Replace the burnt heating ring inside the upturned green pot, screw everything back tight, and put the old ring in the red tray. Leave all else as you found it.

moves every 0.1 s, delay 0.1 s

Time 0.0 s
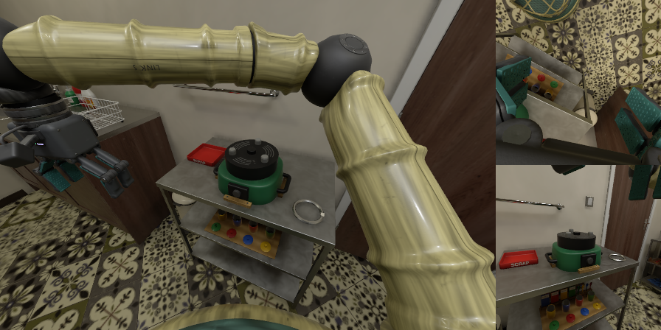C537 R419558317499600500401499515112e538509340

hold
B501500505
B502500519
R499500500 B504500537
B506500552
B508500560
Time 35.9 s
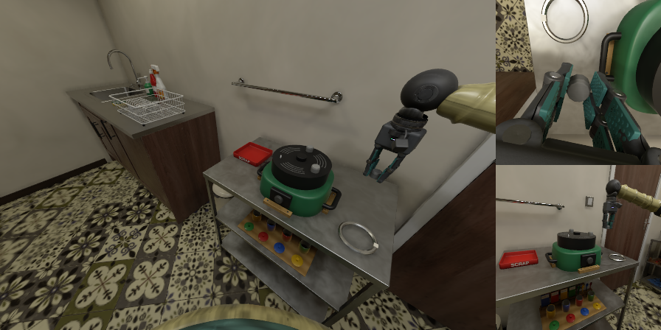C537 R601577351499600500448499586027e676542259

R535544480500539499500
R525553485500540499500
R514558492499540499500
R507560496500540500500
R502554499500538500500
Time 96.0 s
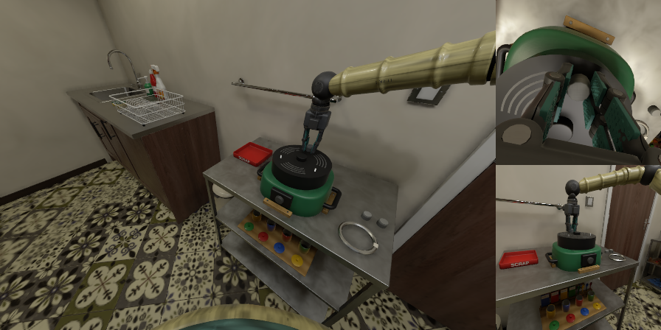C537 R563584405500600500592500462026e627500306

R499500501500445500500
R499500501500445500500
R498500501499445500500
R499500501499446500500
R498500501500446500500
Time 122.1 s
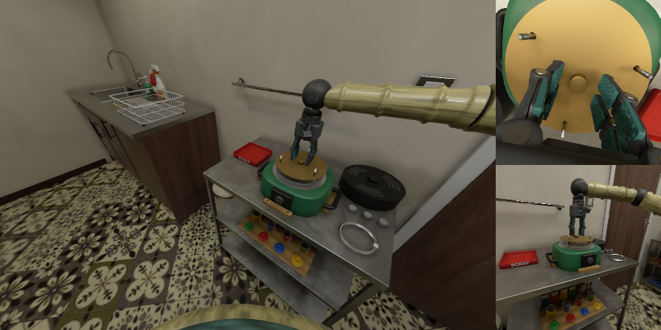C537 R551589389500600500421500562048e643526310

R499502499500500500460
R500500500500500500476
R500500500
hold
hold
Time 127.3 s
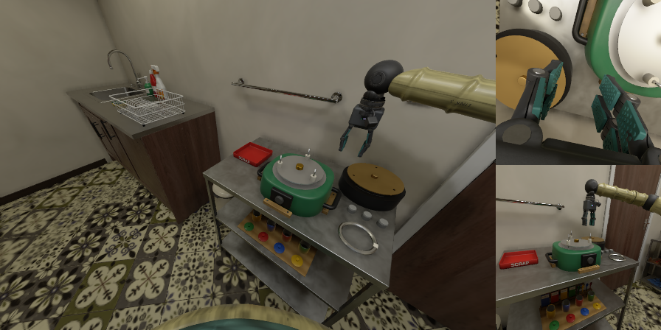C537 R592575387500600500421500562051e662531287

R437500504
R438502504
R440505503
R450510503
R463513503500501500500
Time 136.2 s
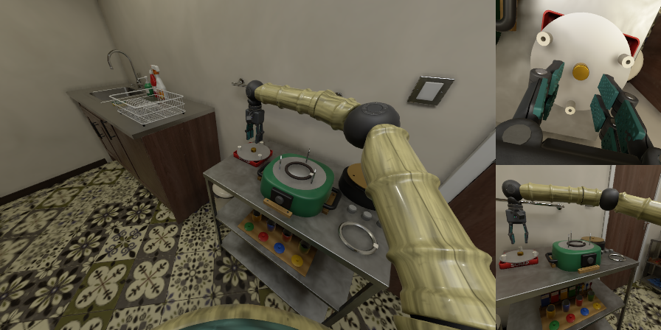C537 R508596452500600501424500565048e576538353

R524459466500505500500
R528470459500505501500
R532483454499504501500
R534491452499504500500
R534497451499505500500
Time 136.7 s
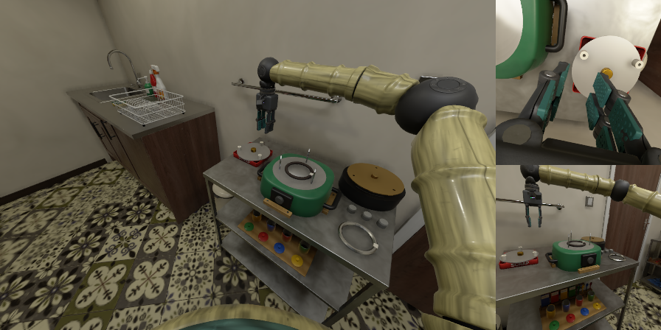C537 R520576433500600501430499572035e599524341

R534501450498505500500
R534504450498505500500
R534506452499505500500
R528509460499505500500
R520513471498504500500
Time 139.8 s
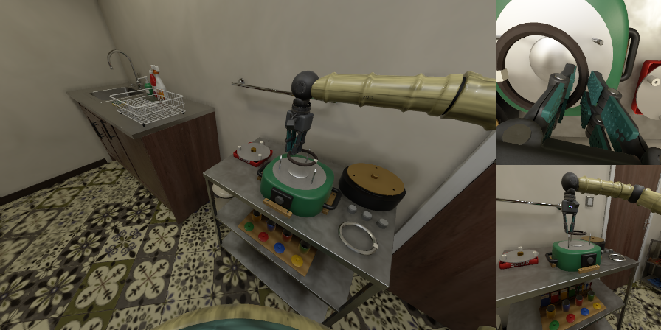C537 R544582399500600500440500580019e634522317

R499494500
hold
hold
R487496504
R473494508
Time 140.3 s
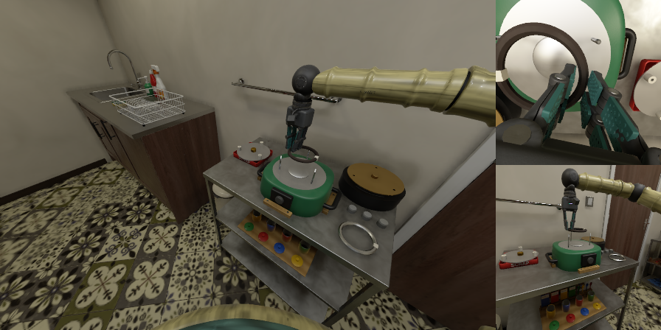C537 R544579399500600500440500580019e633520317

R455496513
R444498516
R439499518
R437500519
R438500519
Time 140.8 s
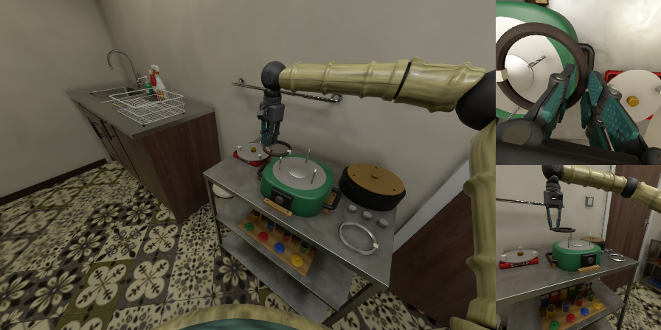C537 R517578407501600499440501580019e613517329

R438500519
R438501519
R438505518
R442516517
R448529516
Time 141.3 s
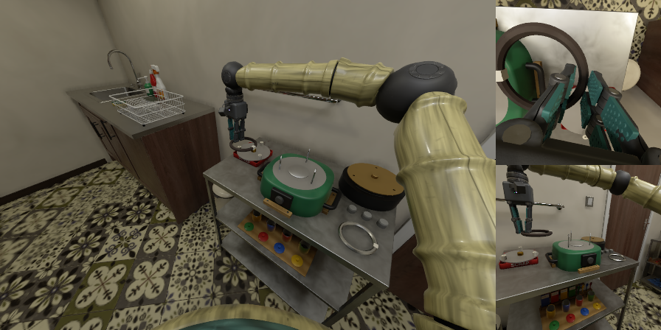C537 R483580417500600499440501580019e582518343

R461544513
R473556509
R487562505
R496562502
R500553500
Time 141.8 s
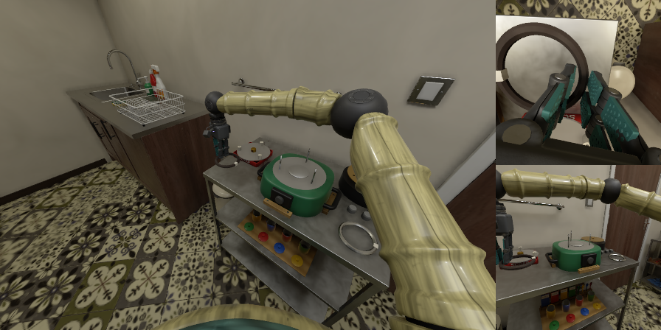C537 R467607422500600500440501580019e565532352

R501540500
R501526500
R501515500
R501506499
R500501499
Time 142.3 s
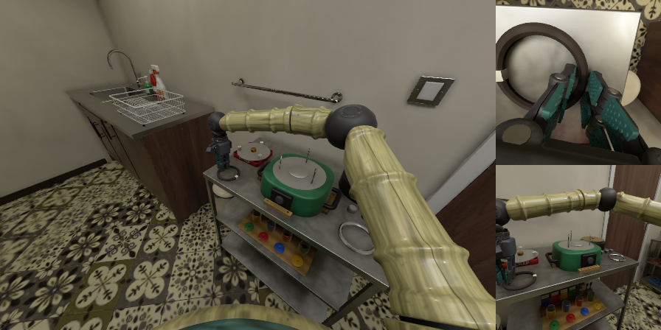C537 R467624422500600500440500580019e565542355

hold
hold
R500501500
R500502500
hold
hold
R500501500
R500501500500500500513
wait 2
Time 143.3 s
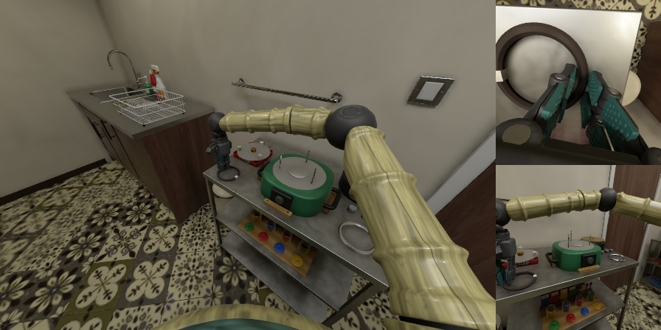C537 R467624422500600500440500580022e565542355

hold
R500496500
R500478500
R500457499500500500503e499476493
R501442498
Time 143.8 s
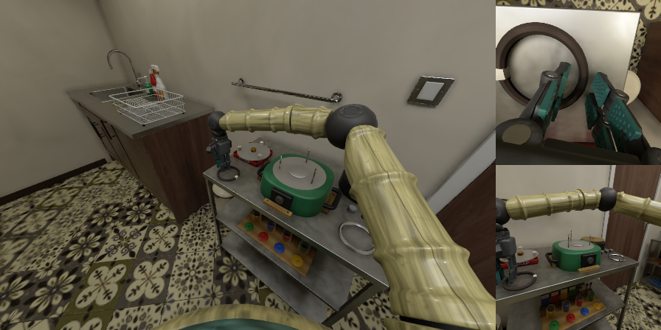C537 R467621422500600500440500580032e565540354

R504438497
R510438493
R518441486500501500500
R529450478
R539460472
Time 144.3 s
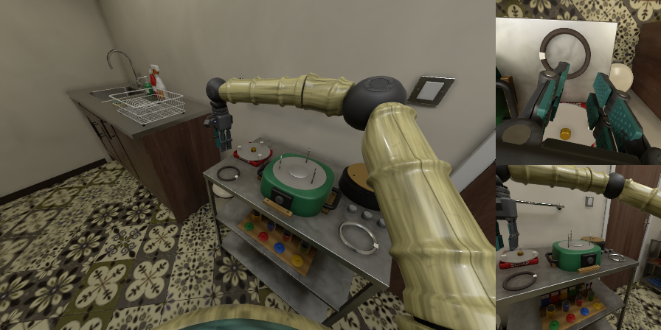C537 R472588419500600501441499581035e570524348

R546476467
R550486463
R552494461
R552499462
R552501462
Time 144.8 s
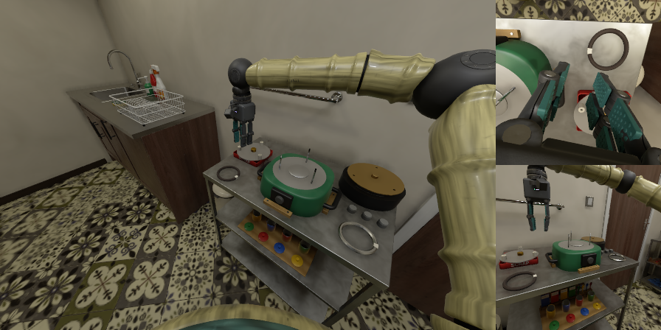C537 R496575401500600501441499581035e598513335

R552501462
R553501461
R553501461499501500500
R552501462
R552501462
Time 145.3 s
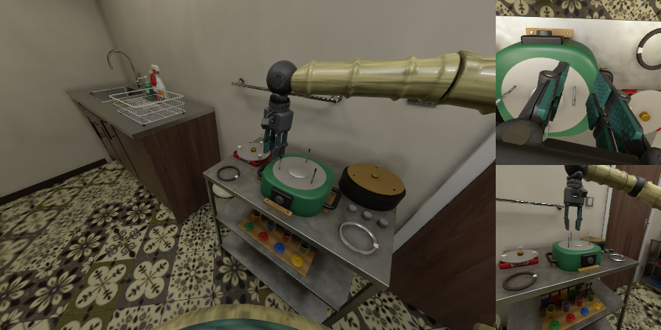C537 R525575380499600502442498581035e628514316

R553502461498500499500
R553501461
R552502462
R551504462
R551510462499501499500
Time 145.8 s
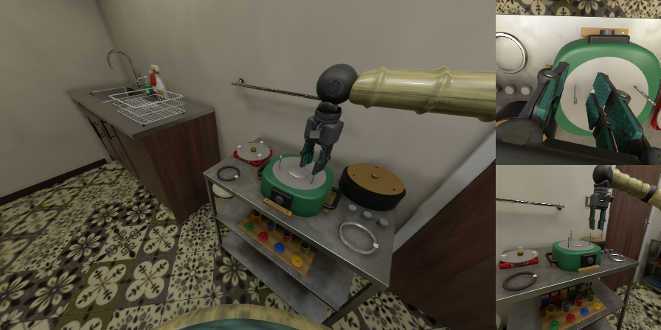C537 R553575359500600501442499581035e653520292

R550519464
R543532469
R535544474
R525555482
R515559488e515534486
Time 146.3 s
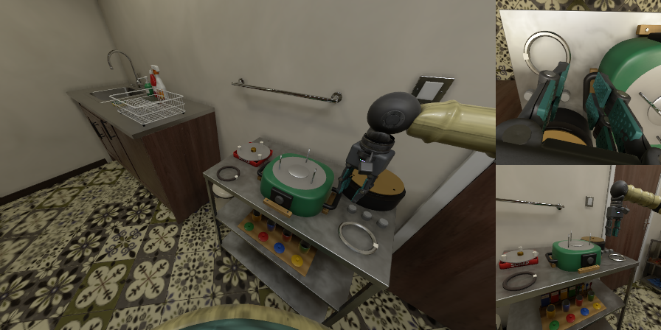C537 R577588341500600501442499582035e672536266

R507554494
R502545498500501500500
R499525500
R499507500
hold
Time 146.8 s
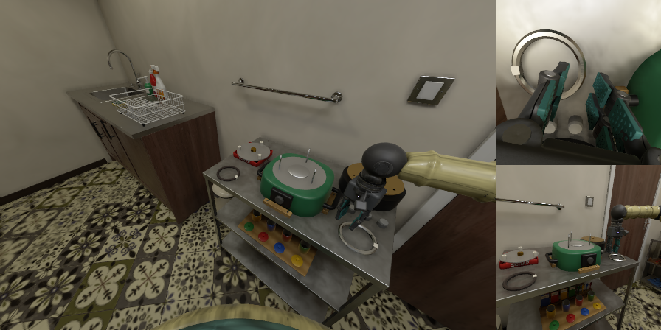C537 R582614338500600500443500582035e676548263

hold
hold
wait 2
R500499501
hold
hold
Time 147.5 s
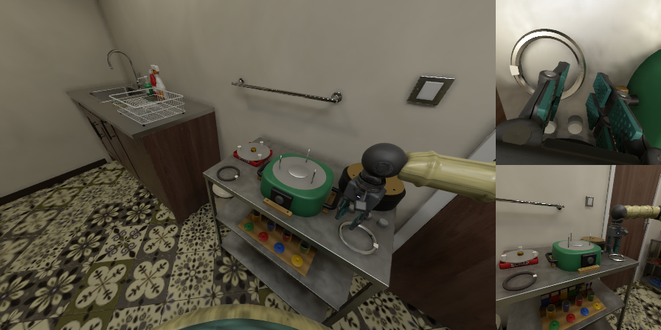C537 R582613338500600500443500582035e676548263

R499500500
hold
R500507501500499500500
R502519502
R502525502500499500500
R501521501
R500513500500500500465
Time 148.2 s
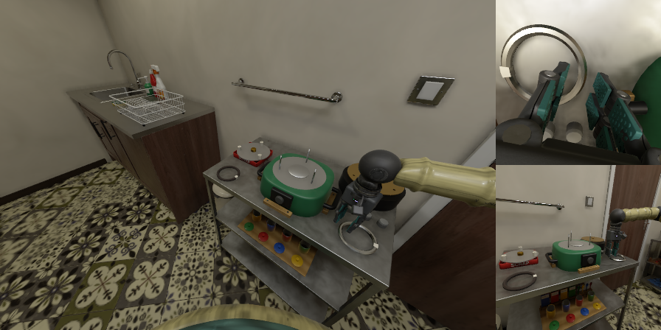C537 R582620339500600500442500582035e676550264

hold
hold
hold
hold
hold
R499485500
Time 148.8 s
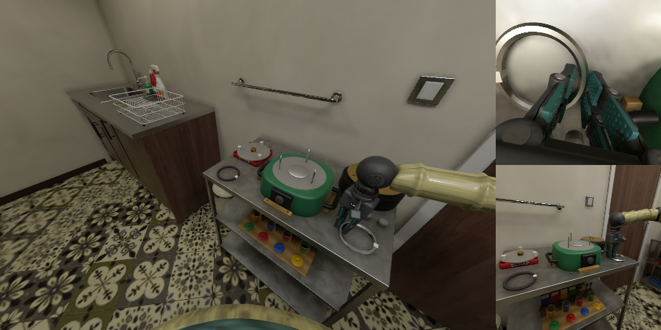C537 R583624339500600500442500582019e676551264

R499469500
R499452500
R499442500e497483496
R498437502500499500500e495480498
R495437506e491476505
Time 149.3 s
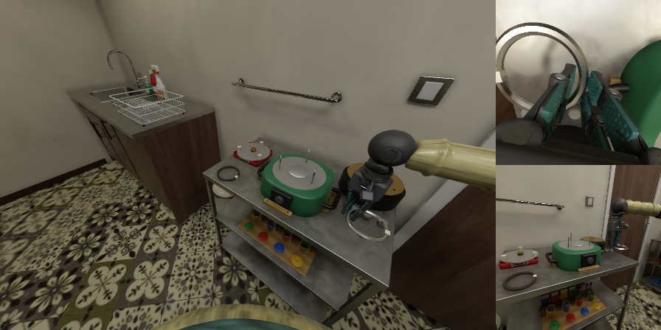C537 R582599339500600501442499581019e675543262

R488441517
R481449529
R473463541
R468478547
R466490552
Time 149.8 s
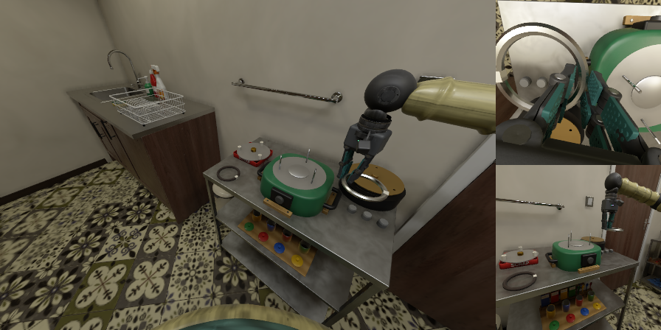C537 R573575353500600500441500581019e667529273

R465498554
R465501554e464489550
R465502553501499500500e463494549
R466506553
R467513551
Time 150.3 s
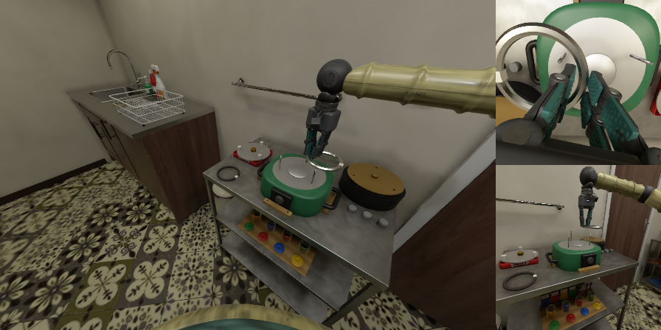C537 R555574382500600499441500581019e648520300

R473530542
R481544530
R491545516501500500500
R498536505
R500521500
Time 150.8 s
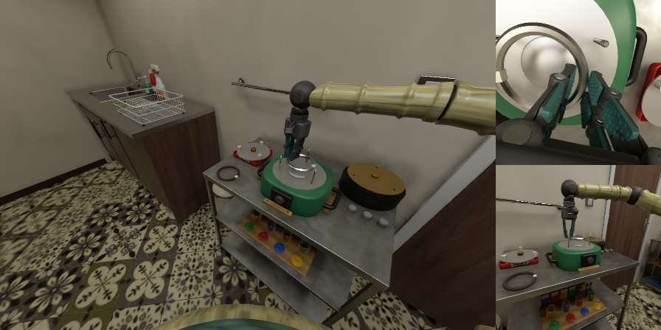C537 R544592399500600500441500580019e634524318

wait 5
R500500499
hold
hold
hold
R500502499
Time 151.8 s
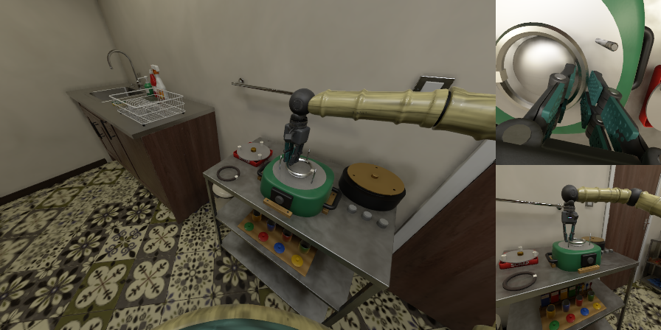C537 R544596399500600500441500580019e635527319

R500505498
R500507499
R500506500
R500505500
R500504500
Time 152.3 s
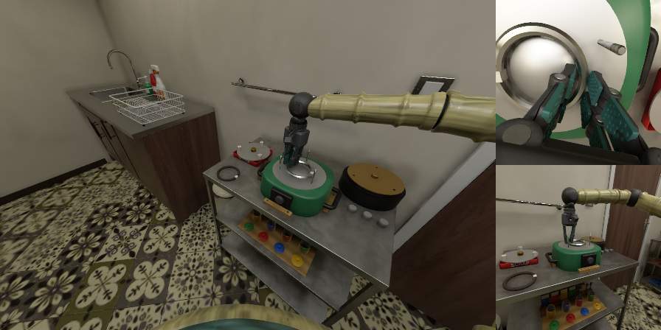C537 R544599398500600500441500580019e635528319

R500503500
hold
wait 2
R500501500500500500513
hold
hold
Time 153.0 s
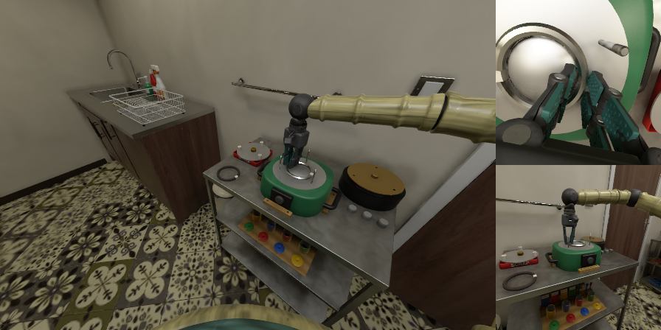C537 R545600399500600500441500580026e635528319

hold
R500498500
R500484500500498500500
R500468498500496500516
R504458492500492500500
R509457486500487500500
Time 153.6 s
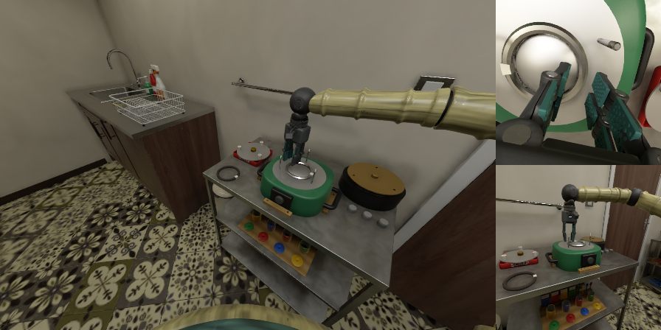C537 R545593398500600500438500579034e635526318

R515471479500485500500
R516487477500485500500
R511497485499491500500
R504500495499497499500
hold
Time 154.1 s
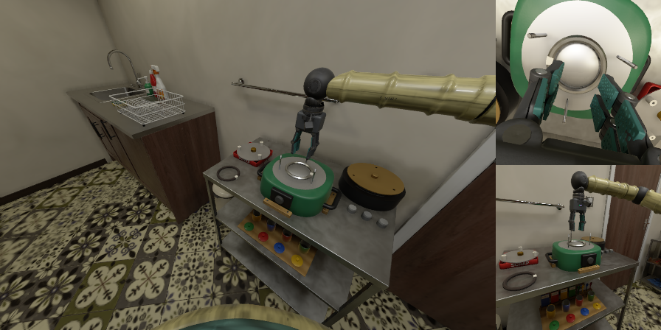C537 R551580389499600501422499563048e642523309

hold
R491490512500500500504
R482483526
R471488539
R466496546
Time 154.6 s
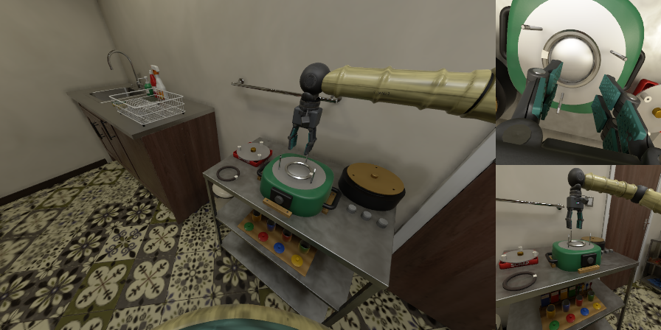C537 R548576395500600500422500562052e637521313

R465500550
R464500551
R463500551
R463501551
R464505551
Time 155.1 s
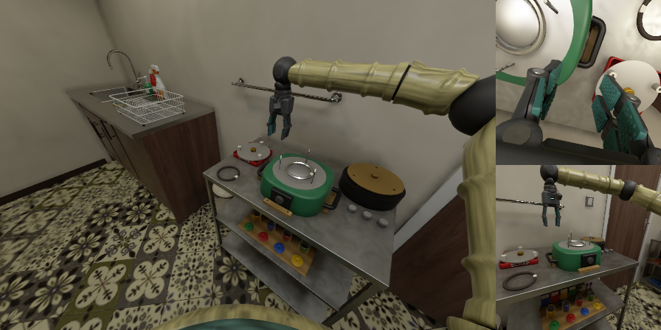C537 R529575421500600499422501562052e611521333

R465510550
R467520547
R470531542
R477544533
R484552523
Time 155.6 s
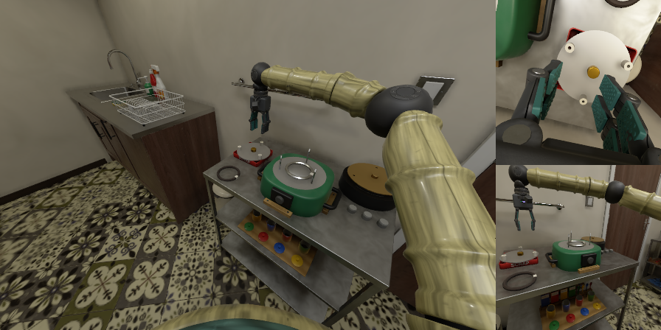C537 R511584447500600499422501562052e581531349

R492552512
R497543505
R500524501
hold
R500500500
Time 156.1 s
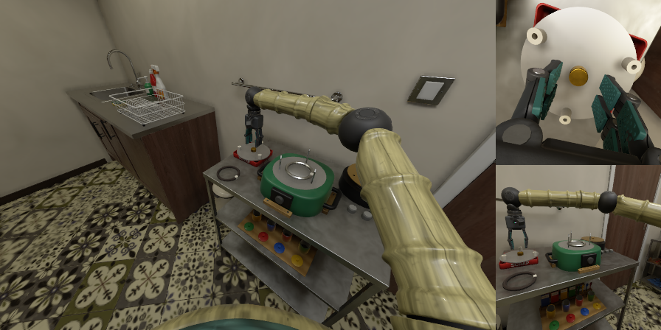C537 R506606453500600499422501562052e574544354

hold
R500502500
R500512500
R500521500
R500522500
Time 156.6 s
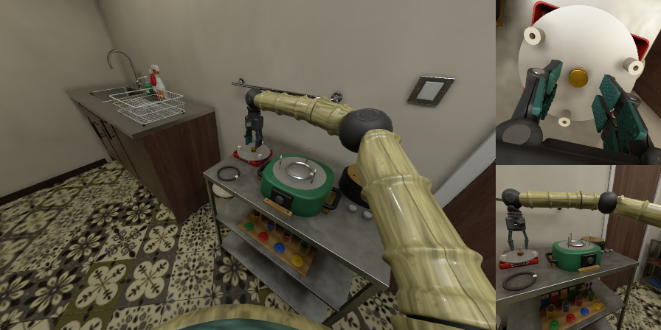C537 R507608454500600500422500562052e575545355

R500517500500500500460
R500508499500500500460
R500502499500500500460
R500499500500500500464
hold
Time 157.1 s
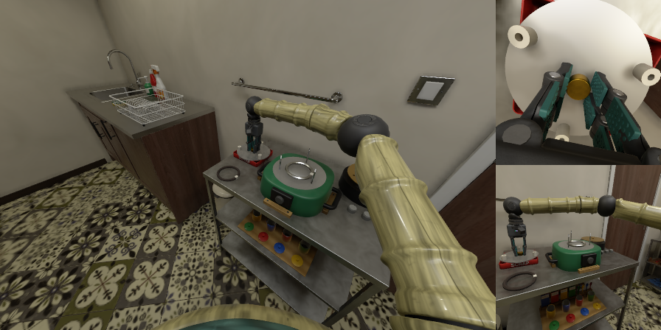C537 R507616454500600500422500562028e576548355

hold
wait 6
R499488500
R499476500
R500463499
R500456498
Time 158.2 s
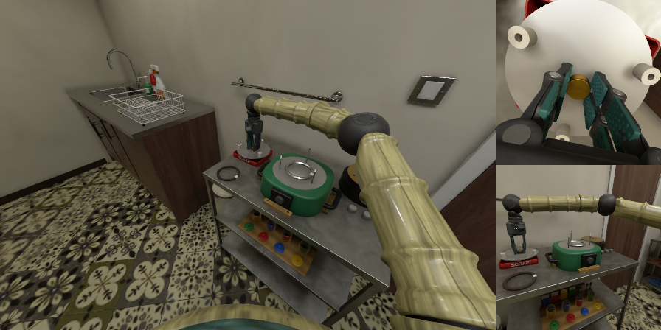C537 R506611454500600500422500562027e575546355

R502452497
R504452493
R509456487
R513459481
R518466474
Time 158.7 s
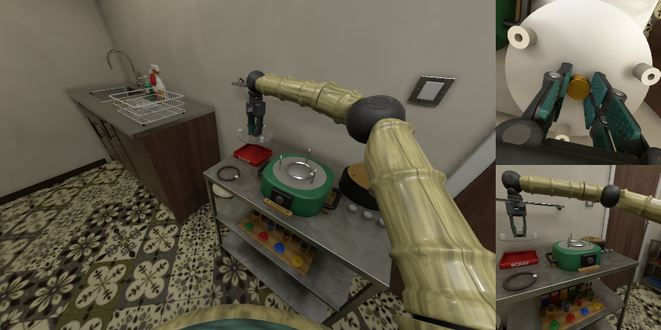C537 R509588451500600500422500562027e577534351

R522474468
R526483464
R527490462
R527496461
R528498461
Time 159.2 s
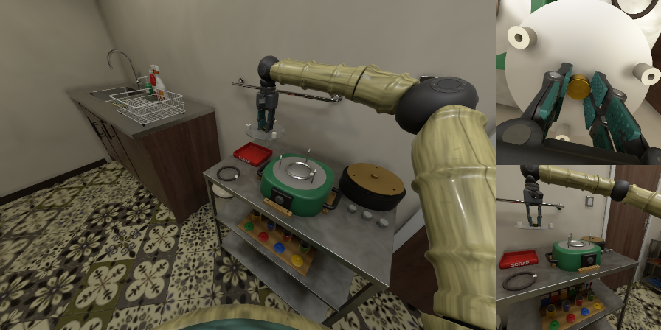C537 R522575431500600501422500562027e603523338

R528499460
R528499460
R527499461
R527500461
R527500461
